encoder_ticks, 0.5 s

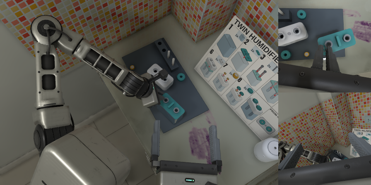R joints 79 12 -33 122 -118 71 41, 363 80 544, 40 91 -10, 89 -41 -17, 110. L joints -37 109 21 132 -114 48 56, 404 292 149, 45 -7 -89, -15 -99 0, 8. Torso joints 471. Base. Camera 258 -7 1108, 8 34 -94, 93 -36 -5
2952,2186,1671,3434,701,2860,2510,110,1628,3293,2284,3546,750,2598,2684,8,471,0,0,2048

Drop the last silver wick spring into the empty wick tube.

2951,2186,1671,3434,701,2859,2509,110,1576,3352,2319,3522,752,2570,2724,8,471,0,0,2048
